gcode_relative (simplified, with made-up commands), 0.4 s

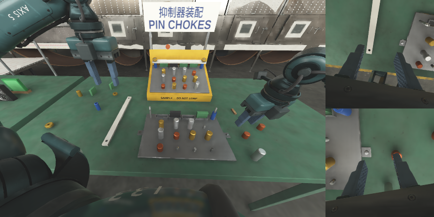R 465 -136 935, 15 10 -98, 56 -83 0, 44. L 339 328 1059, 0 1 -100, 29 -96 -1, 51. Base. Head 23 40. Camera 108 33 1218, 71 30 -64, 39 -92 0

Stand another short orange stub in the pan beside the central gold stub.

T1 G91 G1 X5.6 Y-29.2 Z-28.5 A-0.4 B0.2 C1.9 S43.5
